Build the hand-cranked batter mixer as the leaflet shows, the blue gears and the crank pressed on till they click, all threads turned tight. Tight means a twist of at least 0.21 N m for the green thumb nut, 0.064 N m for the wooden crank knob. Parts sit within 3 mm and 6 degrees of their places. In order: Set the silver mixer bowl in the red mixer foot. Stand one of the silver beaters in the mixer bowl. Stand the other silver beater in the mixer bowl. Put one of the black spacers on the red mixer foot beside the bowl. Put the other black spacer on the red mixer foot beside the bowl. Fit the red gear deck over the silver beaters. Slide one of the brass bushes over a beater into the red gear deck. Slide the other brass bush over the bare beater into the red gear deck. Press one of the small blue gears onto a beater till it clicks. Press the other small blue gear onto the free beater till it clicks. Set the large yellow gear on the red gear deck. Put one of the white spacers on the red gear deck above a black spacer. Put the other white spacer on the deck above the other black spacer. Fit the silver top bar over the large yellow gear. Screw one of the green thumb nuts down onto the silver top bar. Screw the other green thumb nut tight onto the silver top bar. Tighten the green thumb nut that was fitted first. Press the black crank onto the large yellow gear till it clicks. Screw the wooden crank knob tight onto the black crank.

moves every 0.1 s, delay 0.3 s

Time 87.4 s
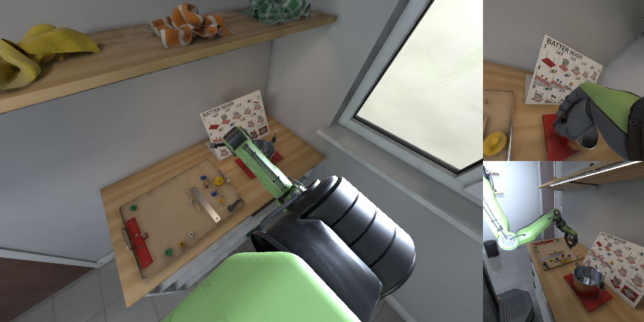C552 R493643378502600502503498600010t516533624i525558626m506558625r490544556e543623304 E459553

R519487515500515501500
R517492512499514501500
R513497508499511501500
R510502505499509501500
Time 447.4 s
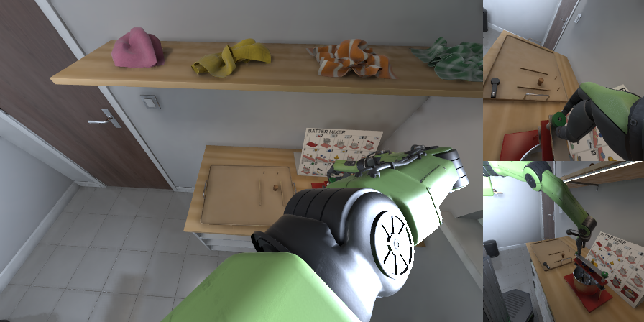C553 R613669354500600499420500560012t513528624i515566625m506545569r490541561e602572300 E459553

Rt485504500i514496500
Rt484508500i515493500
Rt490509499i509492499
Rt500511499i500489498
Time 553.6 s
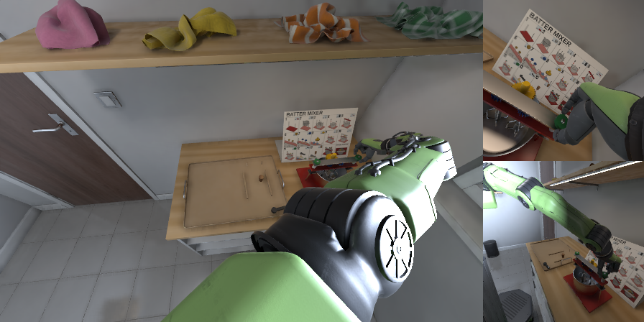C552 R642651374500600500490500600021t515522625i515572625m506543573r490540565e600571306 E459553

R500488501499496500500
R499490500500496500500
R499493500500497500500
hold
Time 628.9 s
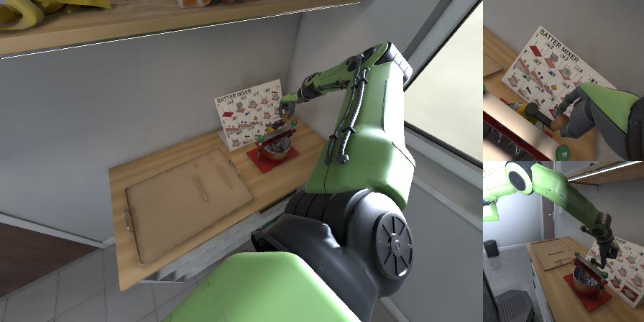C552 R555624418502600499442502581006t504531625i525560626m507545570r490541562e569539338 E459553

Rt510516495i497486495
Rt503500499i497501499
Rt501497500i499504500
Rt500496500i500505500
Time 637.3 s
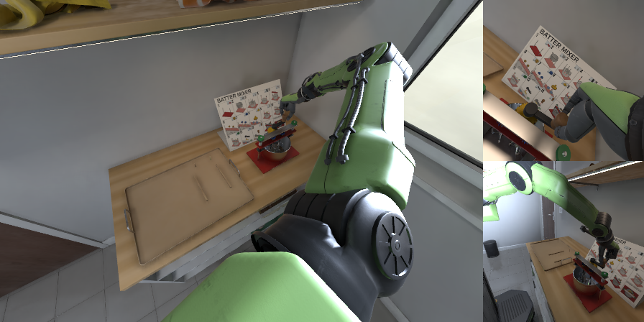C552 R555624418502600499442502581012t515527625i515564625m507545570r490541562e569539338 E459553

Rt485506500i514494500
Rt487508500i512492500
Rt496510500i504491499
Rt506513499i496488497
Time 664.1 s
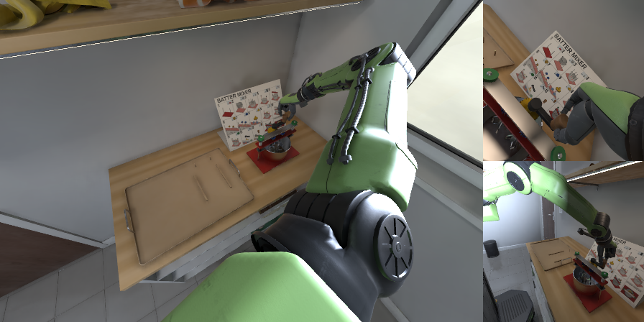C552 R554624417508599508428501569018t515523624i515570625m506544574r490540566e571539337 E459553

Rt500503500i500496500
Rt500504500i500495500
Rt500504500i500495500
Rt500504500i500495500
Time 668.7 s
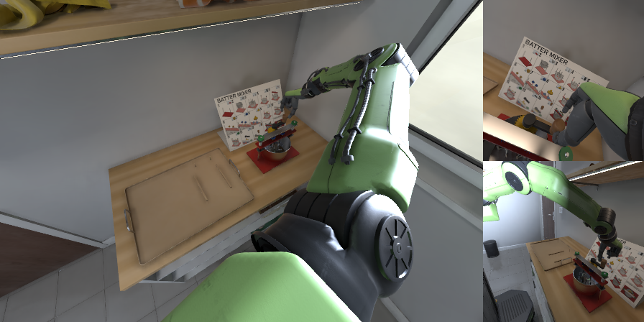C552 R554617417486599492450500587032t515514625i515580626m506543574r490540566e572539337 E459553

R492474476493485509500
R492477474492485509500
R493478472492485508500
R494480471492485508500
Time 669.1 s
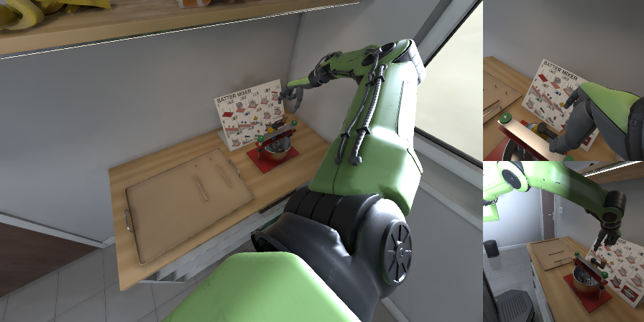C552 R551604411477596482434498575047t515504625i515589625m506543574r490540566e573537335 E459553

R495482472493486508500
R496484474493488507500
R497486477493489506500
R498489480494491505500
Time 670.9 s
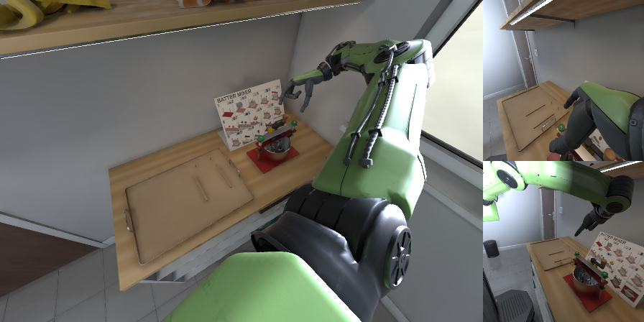C552 R548588386469581450411493545047t515504625i515589625m506543574r490540566e576536333 E459553

done
